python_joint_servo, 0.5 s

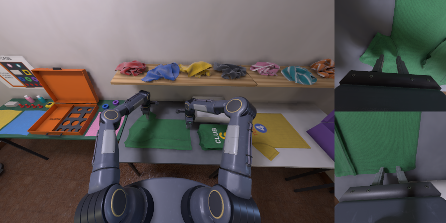R joints 9 64 20 73 -47 58 -56, 571 -158 35, -5 0 -100, 100 -4 -5, 34. L joints 12 82 45 40 -68 78 -69, 663 165 34, -3 0 -100, -100 4 3, 35. Torso joints 522. Base. Head 0 48. Camera 54 0 774, 67 0 -74, 0 -100 0
right.servo_j([0.156, 1.117, 0.350, 1.276, -0.812, 1.008, -0.984])
right.gripper.move(0.034)
left.servo_j([0.213, 1.434, 0.792, 0.706, -1.184, 1.365, -1.212])
left.gripper.move(0.035)
torso.move(0.522)
base.move(0.000, 0.000, 0.000)
head.move(0.002, 0.837)

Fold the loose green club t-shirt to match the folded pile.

right.servo_j([0.153, 1.103, 0.339, 1.307, -0.838, 0.951, -0.957])
right.gripper.move(0.037)
left.servo_j([0.222, 1.434, 0.810, 0.721, -1.214, 1.338, -1.198])
torso.move(0.520)
head.move(0.005, 0.836)
